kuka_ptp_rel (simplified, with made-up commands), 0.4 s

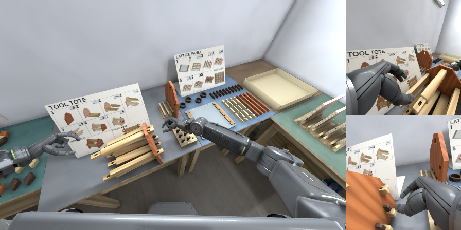R joints 41 29 -70 89 68 -25 45, 494 58 102, -25 76 -60, 96 28 -4, 8, tips 13 24 105, 13 54 105, 5 36 62, -9 34 55, -18 33 50. L joints 85 116 -116 116 -15 32 131, 333 383 225, 14 -74 -66, -99 -5 -15, 39, tips 13 -13 104, 20 -65 106, 5 -65 105, -8 -34 55, -18 -33 50. Torso joints 856. Base. Camera 129 3 670, 63 1 -78, 2 -100 0

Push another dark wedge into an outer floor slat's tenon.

R: PTP_REL {A1 -1.81, A2 -3.59, A3 -0.02, A4 -2.35, A5 -6.12, A6 0.00, A7 2.35}
R: GRIP(8.2)
L: PTP_REL {A1 -0.05, A2 -0.01, A3 0.05, A4 0.12, A5 -0.05, A6 -0.12, A7 0.05}
